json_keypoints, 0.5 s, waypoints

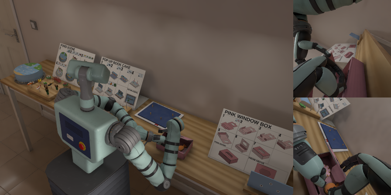R 387 -264 987, 5 3 -100, 87 49 6, 53, tips 13 7 105, 18 73 105, 3 72 105. L 368 -246 914, 49 -38 -79, -31 77 -56, 0, tips 11 -38 90, 16 -44 91, 5 -37 55. Base. Camera -602 -904 2043, 63 54 -56, 64 -76 -1
{"right": {"points": [380.9, -267.1, 1107.1, 355.2, -282.2, 985.3, 418.7, -245.9, 989.4], "thumb": [12.8, 6.7, 104.6], "index": [17.7, 72.9, 105.4], "middle": [3.4, 72.1, 105.2]}, "left": {"points": [309.8, -201.2, 1008.6, 365.0, -238.6, 908.4, 371.1, -254.0, 919.5], "thumb": [11.5, -38.4, 89.9], "index": [15.9, -43.9, 91.4], "middle": [5.4, -36.8, 54.7]}, "base": [0.0, 0.0, 0.000]}

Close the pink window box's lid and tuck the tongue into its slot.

{"right": {"points": [381.4, -264.2, 1095.3, 347.5, -283.7, 976.4, 409.1, -248.6, 974.2], "thumb": [12.9, 5.9, 104.5], "index": [17.7, 68.5, 104.9], "middle": [3.3, 73.0, 105.2]}, "left": {"points": [314.0, -201.1, 998.9, 369.4, -238.4, 898.6, 375.6, -253.8, 909.8], "thumb": [16.5, -46.9, 82.4], "index": [18.9, -30.4, 82.9], "middle": [5.4, -37.3, 54.3]}, "base": [-0.3, 0.3, 0.000]}
